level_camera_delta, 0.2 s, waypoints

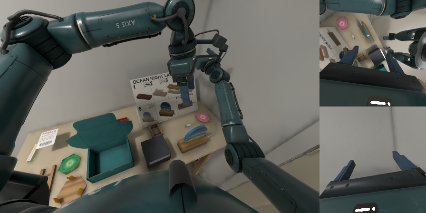R 200 204 621, -23 -17 96, 97 2 24, 110. L 95 225 295, 28 96 -9, -34 1 -94, 80. Base. Head 8 44. Camera 598, 0 70 72, 100 0 0

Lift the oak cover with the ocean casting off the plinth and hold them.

R501505496488490491500 L503503501500495500460 B500500500 E499500
